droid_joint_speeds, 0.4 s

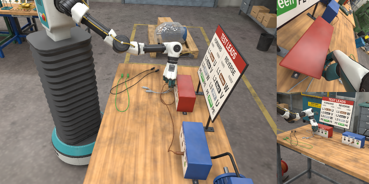R joints 34 40 46 9 -99 114, 367 -650 54, 15 13 -98, -78 -60 -19, 6, tips 9 37 124, 23 58 125, 6 57 126, -10 43 56, -22 42 51. Torso joints 441. Base. Camera -460 -1302 780, 52 60 -61, 77 -64 2

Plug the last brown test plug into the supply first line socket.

[-0.27, 0.06, 0.37, 0.15, -0.08, -0.02, 1.00, 0.000, 0.000, 0.000, 0.000, 0.000, 0.000, 0.000, 0.000, 0.000, 0.000, 0.000, 0.000, 0.000, 0.000, 0.000, 0.000, 0.001, -0.001, 0.003]
